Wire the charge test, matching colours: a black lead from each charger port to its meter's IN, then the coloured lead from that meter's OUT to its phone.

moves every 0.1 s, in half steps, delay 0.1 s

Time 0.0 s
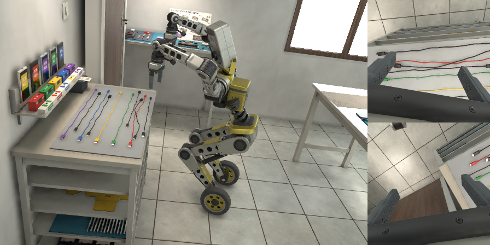C527 R496635750500600500469500405110e557605780 L483657665500600500469500405110e545616631

hold
R500496500 L500496500
R500488500e500488500 L500488500e500488500
R500476500e500472502 L500476500e500474500
R500464500e500462502 L500464500e500464500
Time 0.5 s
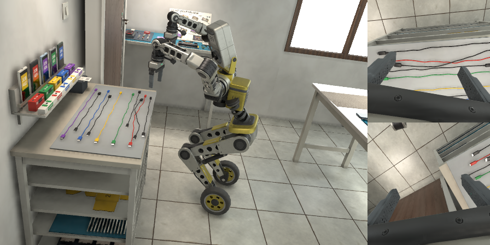C527 R496633750500600500469500405110e557604780 L483655665500600500469500405110e545615631

R500456500e498462498 L500456500e500458502
R500450500e495464495 L500450500e501456504
R500454500e497462496 L500454500e500458502
R500458500e500460498 L500458500e500460500
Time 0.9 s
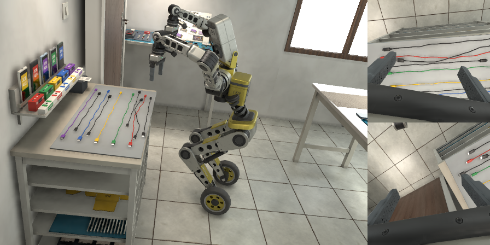C527 R496621750500600500469500405110e557594779 L483644665500600500469500405110e545603631

R500462500e500460500 L500462500e500462498
R500462500e500460500 L500462500e500462500
R500460500e500462500 L500460500e500460500
R500462500e500460500 L500462500e500460500
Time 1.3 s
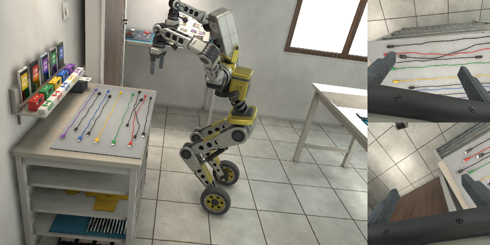C527 R496612750500600500469500405110e557585779 L483635665500600500469500405110e545595631

R500462500e500460500 L500462500e500462500
R498462500e500460500 L500462500e500462500
R500462500e500460500 L500462500e500460500
R500462500e500460500 L500462500e500460500
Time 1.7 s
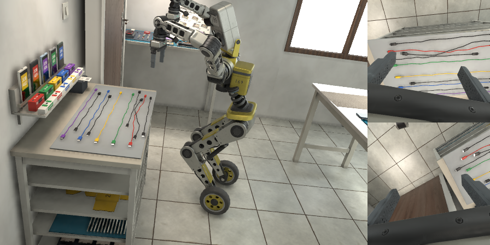C527 R496605750500600500469500405110e557579779 L483627665500600500469500405110e545588631

R500460500e500460500 L500460500e500460500
R500462500e500460500 L500462500e500462498
R500462500e500460502 L500462500e500462498
R500466500e503458504 L500468500e500462498
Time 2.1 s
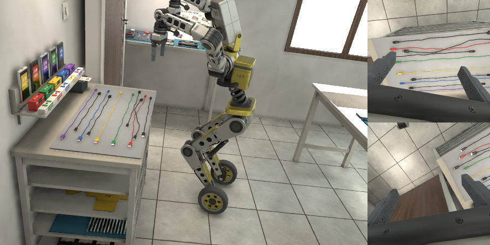C527 R496595750500600500469500405110e557567779 L483618665500600500469500405110e545577631

R500478500e505462505 L500478500e499468496
R500490500e503478504 L500490500
hold
hold
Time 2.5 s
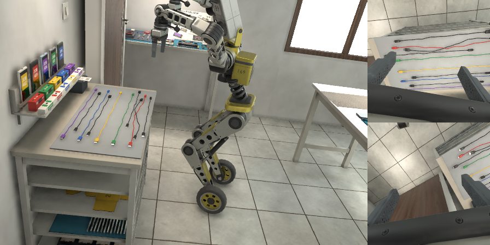C527 R496592750500600500469500405110e557562780 L483615665500600500469500405110e545573631

hold
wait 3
L500500498500502500500
L499502494500506500500
L498504490500510500500
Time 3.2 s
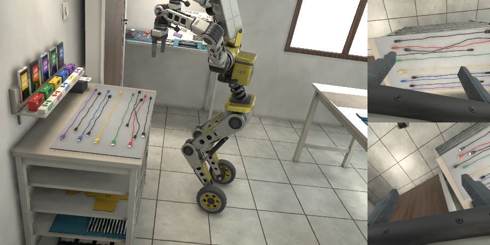C527 R496592750500600500469500405110e557562780 L483615665500600500469500405110e545573631

L500506488500512502500
L500508486500514502500
L499512484500518502500e504512489
L499514482500522500500e506514487
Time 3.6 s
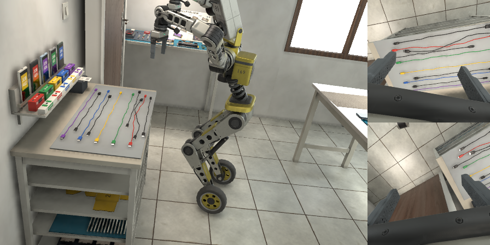C527 R496592750500600500469500405110e557562780 L483617662499600501459500409110e546576628

L499514480500526502500e503518483
L498518476500528502500e505522481
L498522476500532502500e505528479
L498526474500534502500e502532477
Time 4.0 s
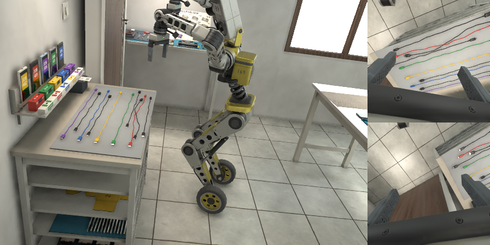C527 R496592750500600500469500405110e557562780 L482620657498600501441500419110e547581624

L497530472500538502500e504536475
L497540470500540502500e504544473
L496556466498540502500
L496572466496534503500
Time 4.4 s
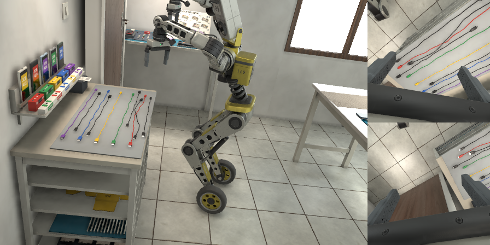C527 R496592750500600500469500405110e557562780 L482629651497600503420499440110e547592617

L495582472496522501500e495574472
L495590483496510499500e488580478
L493592497496506499500e483580485
L489592516494506499500e473576495
